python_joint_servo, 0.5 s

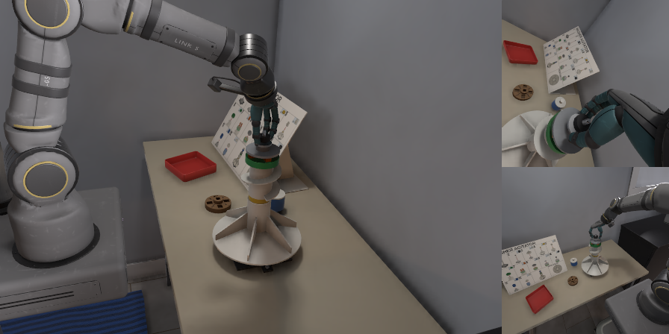R joints -14 5 -16 106 37 48 -65, 484 75 306, -1 -1 -100, 72 69 -2, 34, tips 13 16 105, 17 63 105, 3 62 105. Torso joints 499. Base. Camera 193 -678 657, 30 83 -47, 95 -31 5
arm.servo_j([-0.244, 0.095, -0.276, 1.854, 0.641, 0.833, -1.141])
arm.gripper.move(0.034)
arm.move_thumb(0.013, 0.016, 0.105)
arm.move_index(0.017, 0.063, 0.105)
arm.move_middle(0.003, 0.062, 0.105)
torso.move(0.499)
base.move(0.000, 0.000, 0.000)

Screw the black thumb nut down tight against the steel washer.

arm.servo_j([-0.066, 0.589, -0.148, 1.171, 0.625, 1.736, -2.130])
arm.gripper.move(0.032)
arm.move_thumb(0.013, 0.018, 0.105)
arm.move_index(0.017, 0.061, 0.105)
arm.move_middle(0.003, 0.060, 0.106)
